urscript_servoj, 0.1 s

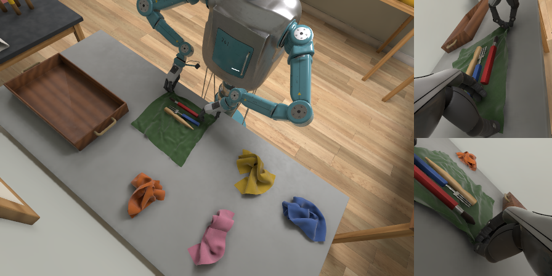R joints 51 57 -104 135 -14 -80 100, 341 -200 818, 17 0 -99, 99 0 17, 0, tips 16 43 122, 21 56 124, 5 57 123. L joints 72 40 -111 124 17 -52 66, 351 70 817, 0 0 -100, -71 71 0, 52, tips 15 -13 125, 21 -80 125, 4 -80 125. Torso joints 325. Base. Camera 949 357 1792, -44 -20 -87, -60 79 12
servoj([0.8816, 0.9965, -1.8088, 2.3627, -0.2526, -1.3905, 1.7442]) # right
rq_move(255) # right
set_thumb([0.016, 0.043, 0.122]) # right
set_index([0.021, 0.056, 0.124]) # right
set_middle([0.005, 0.057, 0.123]) # right
servoj([1.2551, 0.7055, -1.9381, 2.1697, 0.2941, -0.9023, 1.1490]) # left
rq_move(117) # left
set_thumb([0.015, -0.013, 0.125]) # left
set_index([0.021, -0.080, 0.125]) # left
set_middle([0.004, -0.080, 0.125]) # left
set_torso([0.325])
set_base([0.000, 0.000, 0.0000])

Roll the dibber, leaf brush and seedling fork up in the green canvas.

rq_move(254) # right
set_thumb([0.017, 0.047, 0.120]) # right
set_index([0.021, 0.051, 0.122]) # right
set_middle([0.005, 0.056, 0.123]) # right
servoj([1.2473, 0.7035, -1.9384, 2.1615, 0.2866, -0.8981, 1.1497]) # left
rq_move(118) # left
set_middle([0.004, -0.081, 0.125]) # left
